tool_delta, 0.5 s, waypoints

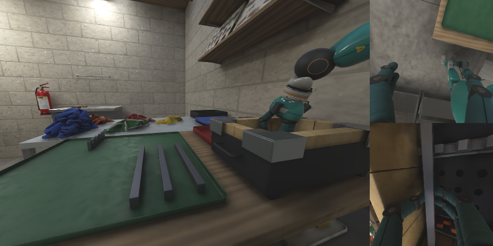R 292 136 416, -10 91 39, 23 40 -89, 11, tips 0 -17 144, 12 11 146, -12 11 147. L -414 -97 -74, 0 100 0, 90 0 44, 126, tips 0 75 145, 12 -74 147, -12 -74 147. Base. Head -26 12. Camera 207, 0 20 98, 100 0 0

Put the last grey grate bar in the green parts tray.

R499502433500500500489t500529484i500473485m500472484 L500499500 B500500500 E500500
